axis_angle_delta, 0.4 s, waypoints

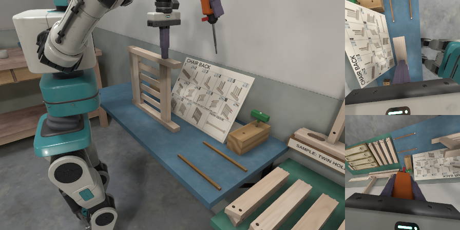R 460 -337 520, 41 -13 -90, 13 99 -8, 42. L 421 -46 335, 0 0 -100, -96 -27 0, 0. Base. Camera 101 -909 563, 33 81 -49, 93 -38 1

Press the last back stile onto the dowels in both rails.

right position: 0.2 0.0 0.0; rotation: 0.16 0.99 0.00 0.1; gripper: 3.2
left position: 0.0 0.1 -0.2; rotation: 0.78 0.62 -0.03 0.9
